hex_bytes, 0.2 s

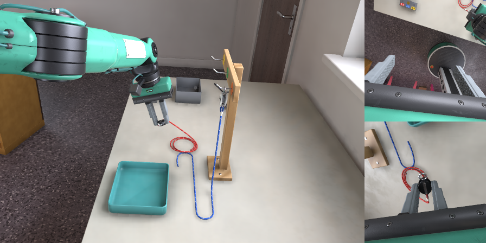R -34 502 849, 29 96 -3, -95 29 8, 23. L -195 88 1064, 0 100 0, 10 0 -99, 110. Camera 607, 3 51 86, 100 -6 0

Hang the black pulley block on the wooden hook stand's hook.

80E78A72A8B68B25E4FE48007FF800800800800000
